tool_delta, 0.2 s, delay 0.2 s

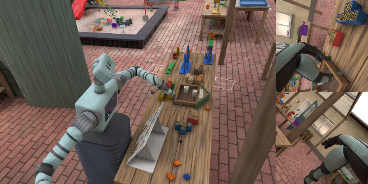R -246 944 384, 61 79 4, 79 -61 5, 81, tips 13 -10 103, 20 89 104, 5 90 105. L 183 1014 1291, 21 90 38, -88 1 47, 43, tips 12 -12 104, 20 -67 105, 6 -67 105. Base. Camera 1946, -4 59 80, 100 7 0

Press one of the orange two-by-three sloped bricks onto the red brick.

R519512520503503491490t500510501i500487501m500489500 L500500501500500500501t500500500i500500500m500500500
